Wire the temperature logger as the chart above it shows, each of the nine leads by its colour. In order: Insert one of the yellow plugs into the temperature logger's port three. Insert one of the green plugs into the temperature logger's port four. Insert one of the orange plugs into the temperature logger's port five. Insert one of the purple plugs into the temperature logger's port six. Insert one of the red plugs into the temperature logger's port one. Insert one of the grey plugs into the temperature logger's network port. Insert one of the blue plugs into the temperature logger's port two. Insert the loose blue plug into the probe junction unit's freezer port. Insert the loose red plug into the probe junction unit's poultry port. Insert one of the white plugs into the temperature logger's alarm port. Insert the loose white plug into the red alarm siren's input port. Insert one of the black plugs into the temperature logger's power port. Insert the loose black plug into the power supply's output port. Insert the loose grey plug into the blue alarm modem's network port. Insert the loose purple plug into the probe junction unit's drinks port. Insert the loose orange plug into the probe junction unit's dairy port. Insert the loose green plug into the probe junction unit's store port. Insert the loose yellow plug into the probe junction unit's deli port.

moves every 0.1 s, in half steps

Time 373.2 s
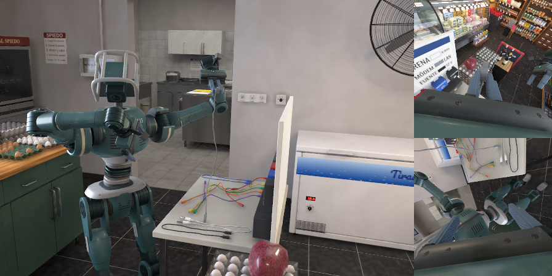C514 R436591583518563576481578440110e355567564 L510541628516547413402499481015e517571725

L501442503482496495500
L501430506477494495500
L502412508473492494500
L501400510469494492500e492476495
L499412509472496492500e491480499
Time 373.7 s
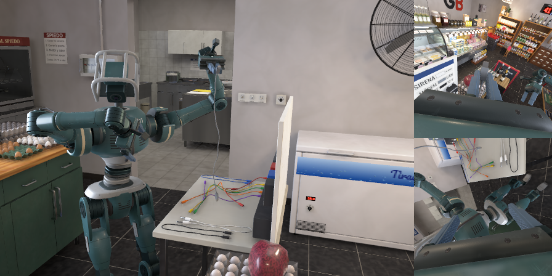C514 R436591583518563576481578440110e355567564 L510519630523525406403500476015e515567724

L500436507480498494500e494488501
L501468503489500498500
L500488500496500500500
hold
hold
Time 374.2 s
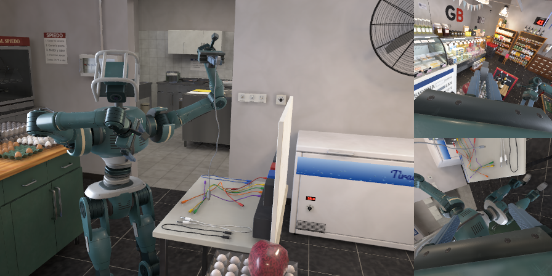C514 R436591583518563576481578440110e355567564 L510513631524518405403500476015e514565724

hold
hold
hold
hold
hold
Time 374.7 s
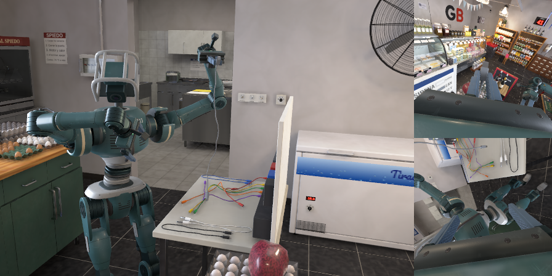C514 R436591583518563576481578440110e355567564 L510513631524518405403500476015e514565724

hold
hold
hold
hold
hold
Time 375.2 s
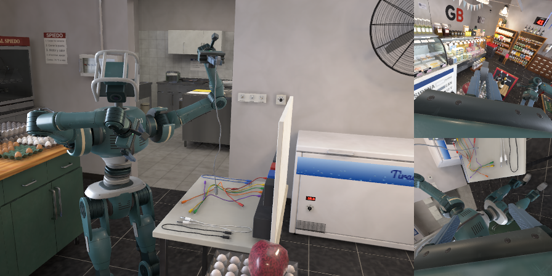C514 R436591583518563576481578440110e355567564 L510513631524518405403500476015e514565724

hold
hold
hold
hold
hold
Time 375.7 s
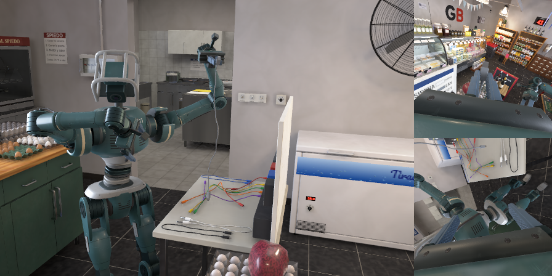C514 R436591583518563576481578440110e355567564 L510513631524518405403500476015e514565724

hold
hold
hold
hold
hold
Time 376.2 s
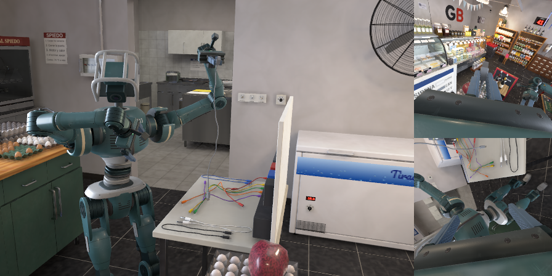C514 R436591583518563576481578440110e355567564 L510513631524518405403500476015e514565724

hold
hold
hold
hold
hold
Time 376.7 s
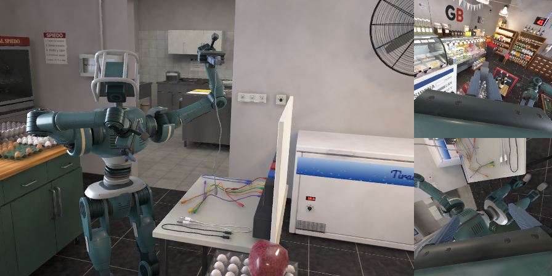C514 R436591583518563576481578440110e355567564 L510513631524518405403500476015e514565724

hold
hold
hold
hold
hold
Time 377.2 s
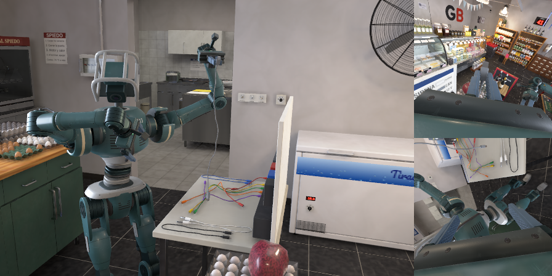C514 R436591583518563576481578440110e355567564 L510513631524518405403500476015e514565724

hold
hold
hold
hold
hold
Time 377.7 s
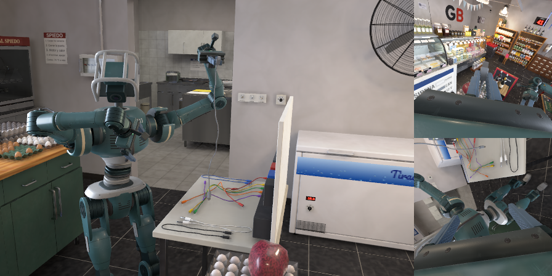C514 R436591583518563576481578440110e355567564 L510513631524518405403500476015e514565724

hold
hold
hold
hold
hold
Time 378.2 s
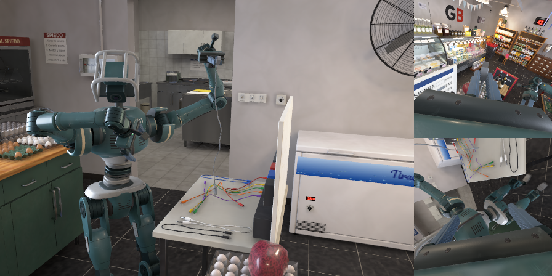C514 R436591583518563576481578440110e355567564 L510513631524518405403500476015e514565724

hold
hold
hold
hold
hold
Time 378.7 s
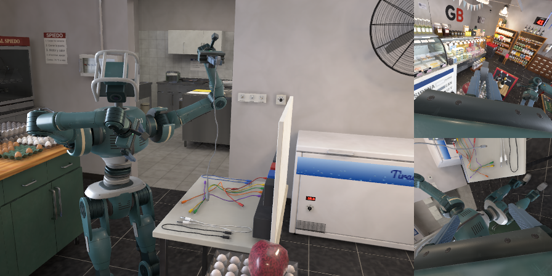C514 R436591583518563576481578440110e355567564 L510513631524518405403500476015e514565724

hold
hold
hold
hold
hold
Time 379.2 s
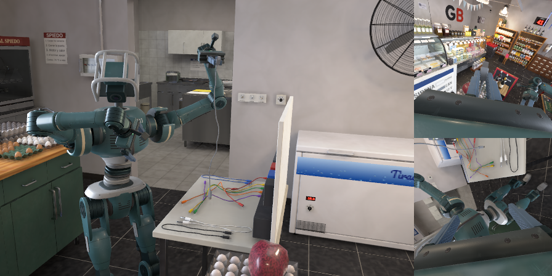C514 R436591583518563576481578440110e355567564 L510513631524518405403500476015e514565724

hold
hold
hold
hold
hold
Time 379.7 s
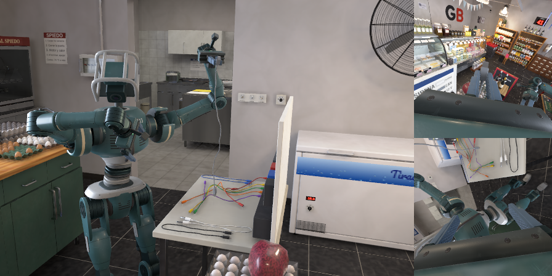C514 R436591583518563576481578440110e355567564 L510513631524518405403500476015e514565724

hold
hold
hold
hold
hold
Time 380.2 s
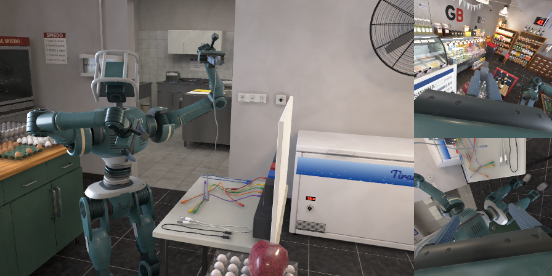C514 R436591583518563576481578440110e355567564 L510513631524518405403500476015e514565724

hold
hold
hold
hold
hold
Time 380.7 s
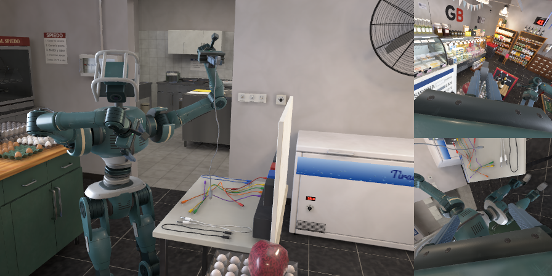C514 R436591583518563576481578440110e355567564 L510513631524518405403500476015e514565724

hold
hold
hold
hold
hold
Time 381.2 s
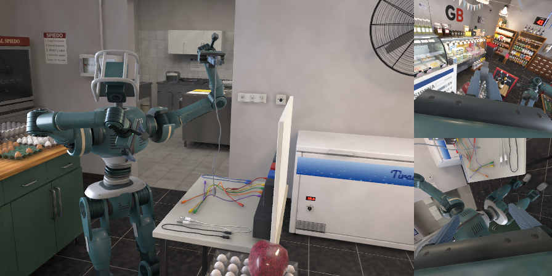C514 R436591583518563576481578440110e355567564 L510513631524518405403500476015e514565724

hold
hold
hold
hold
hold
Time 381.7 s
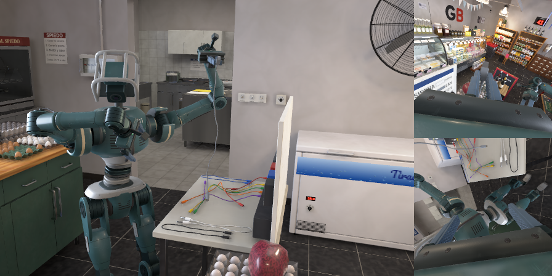C514 R436591583518563576481578440110e355567564 L510513631524518405403500476015e514565724

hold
L497502501
L484510499504502500500
L466520497507506500500
L451528495509510501500
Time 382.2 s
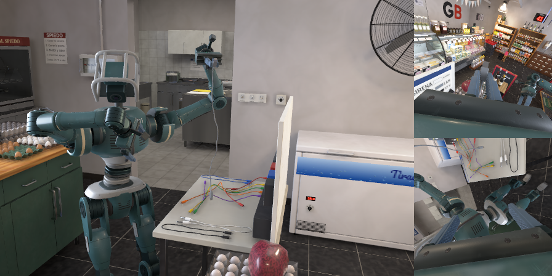C514 R436591583518563576481578440110e355567564 L505516630521521405402500479015e514565723

L446534496511512502500
L443534496511514502500
L443534496511514502500
L444534495511516502500
L444534495512516500500
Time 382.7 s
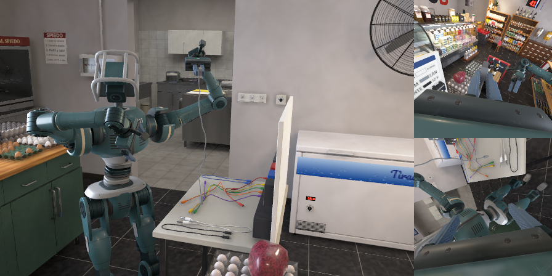C514 R436591583518563576481578440110e355567564 L490525629508531405400500491015e515565723

L441534495512518500500
L440534497512518500500e499496497
L442536498512518500500
L445542505514520500500
L456562517519522500500
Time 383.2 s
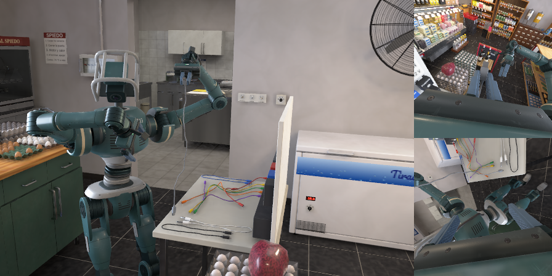C514 R436591583518563576481578440110e355567564 L476534629494540409400501506015e515564721

L469582533525526497500
L493602555532528494500
L513618572538526493500
L528624578539516492500e497556567
L535626575540508490500
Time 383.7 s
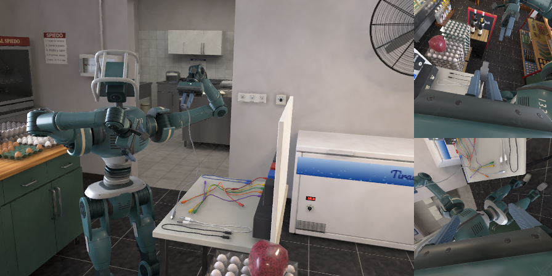C514 R436591583518563576481578440110e355567564 L476562644480565427404500527015e516577732

L540626566540502490500
L548630559540496490500
L562628547536480492500
L573622535533464493500
L584618525528450497500
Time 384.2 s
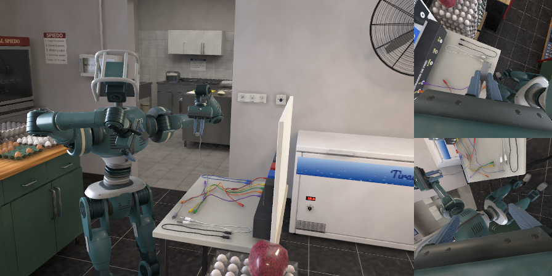C514 R436591583518563576481578440110e355567564 L493599658495588453401500511015e512589746

L589612517520442499500
L593612510513434499500
L595612504507430500500
L591610495503426499500
L591610485501422498500
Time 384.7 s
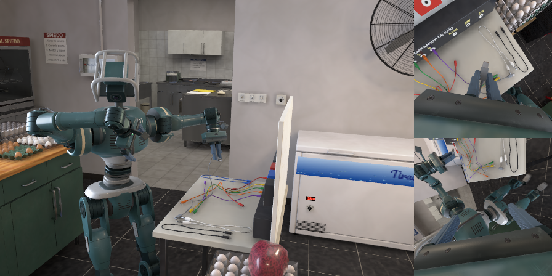C514 R436591583518563576481578440110e355567564 L518629660519592466413500450015e508594752

L585612471499420497500
Re500500500 L577614462499422497500e542508432
L566614450499426497500
L559612438498432496500
L551608428499450497500
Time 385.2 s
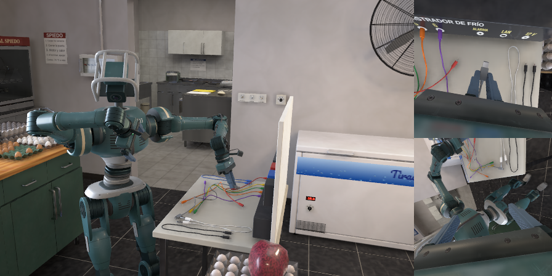C514 R436591583518563576481578440110e355567564 L536660648536592486462501408015e518598733

L549604417498466499500
L548588410497482498500e517532392
L550568411e508526403
L549540432e502520427
L540520459e499512457
